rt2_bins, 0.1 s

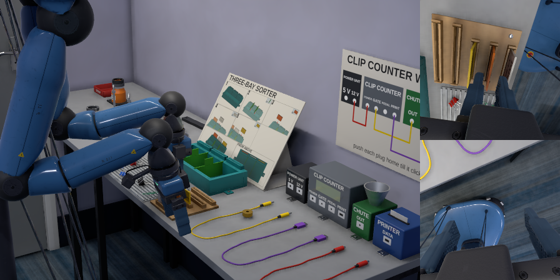R 303 -236 138, 21 0 -98, 0 -100 0, 94. L 397 93 93, 0 0 -100, -98 -19 0, 20. Base. Camera -109 -1547 851, 33 88 -35, 94 -35 0

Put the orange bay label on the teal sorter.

0 128 128 128 128 128 128 0 129 128 116 128 128 128 200 128 128 128
